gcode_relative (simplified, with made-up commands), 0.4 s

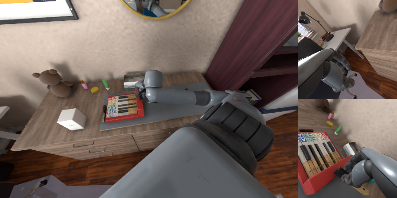R 457 -288 171, 0 -6 -100, 100 -6 0, 7, tips 18 35 124, 24 58 125, 6 58 124, -14 43 56. L 438 454 177, 2 -1 -100, -90 -43 -1, 23, tips 17 -27 124, 25 -67 125, 6 -67 125, -14 -68 121. Base. Head -38 52. Camera 109 -82 648, 49 -36 -79, -61 -79 -2

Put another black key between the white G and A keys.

T1 G91 G1 X39.6 Y83.7 Z0.3 A-0.8 B0.3 C-14.7 S0.0
T2 G91 G1 X0.0 Y0.0 Z0.0 A0.0 B0.0 C0.0 S23.5
